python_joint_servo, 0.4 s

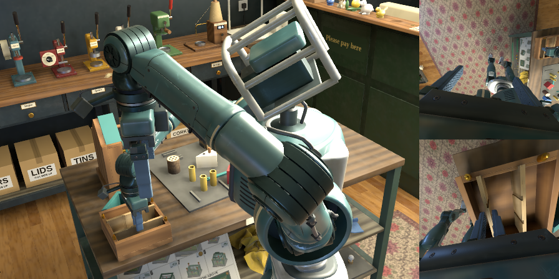R joints 80 51 -95 109 -101 79 37, 424 -211 77, 0 0 -100, 39 -92 0, 15. L joints 163 41 -119 91 -38 112 -133, 327 228 535, 0 0 -100, 0 -100 0, 110. Torso joints 488. Base. Camera 257 877 935, -5 -88 -48, -100 9 -5
right.servo_j([1.388, 0.886, -1.664, 1.906, -1.761, 1.383, 0.640])
right.gripper.move(0.015)
left.servo_j([2.837, 0.712, -2.082, 1.596, -0.658, 1.960, -2.322])
left.gripper.move(0.110)
torso.move(0.488)
base.move(0.000, 0.000, 0.000)

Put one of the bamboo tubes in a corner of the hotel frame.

right.servo_j([1.445, 1.044, -1.619, 2.023, -1.697, 1.452, 0.586])
right.gripper.move(0.035)
